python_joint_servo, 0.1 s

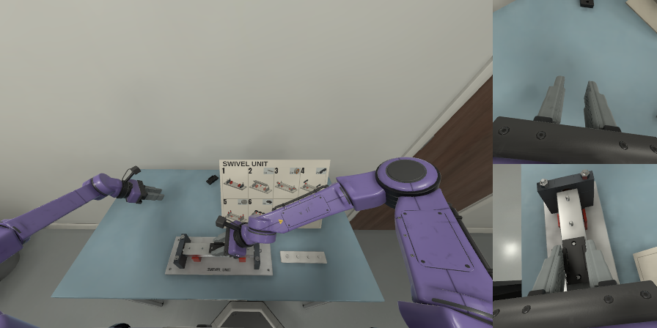R joints 100 21 56 122 54 21 24, 326 103 956, 0 68 -73, 100 0 0, 31. L joints 79 75 77 81 122 55 -87, 550 397 936, 36 -57 -74, -80 -60 7, 30. Torso joints 835. Base. Camera 131 1 1554, 71 1 -71, 1 -100 0
right.servo_j([1.739, 0.366, 0.983, 2.123, 0.936, 0.367, 0.414])
right.gripper.move(0.031)
left.servo_j([1.372, 1.317, 1.352, 1.421, 2.132, 0.962, -1.513])
left.gripper.move(0.030)
torso.move(0.835)
base.move(0.000, 0.000, 0.000)

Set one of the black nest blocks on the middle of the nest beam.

right.servo_j([1.738, 0.366, 0.984, 2.122, 0.935, 0.369, 0.414])
right.gripper.move(0.021)
left.servo_j([1.374, 1.309, 1.353, 1.427, 2.130, 0.946, -1.494])
